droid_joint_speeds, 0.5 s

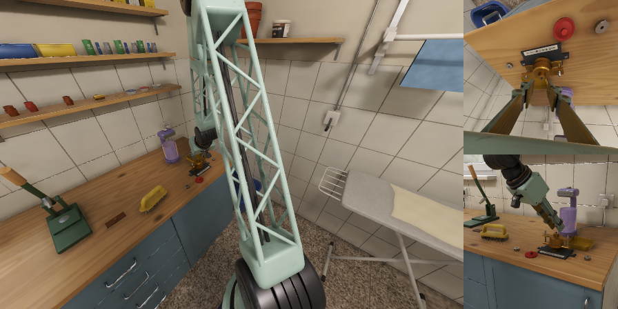R joints 29 32 131 -13 -23 6, 722 -353 125, 60 -23 -77, 37 93 0, 37. Torso joints 147. Base. Camera 35 142 713, 51 -63 -58, -78 -63 0

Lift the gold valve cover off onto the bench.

[0.00, 0.06, 0.01, 0.03, -0.07, -0.03, 0.79, 0.000, 0.000, 0.000, 0.000]
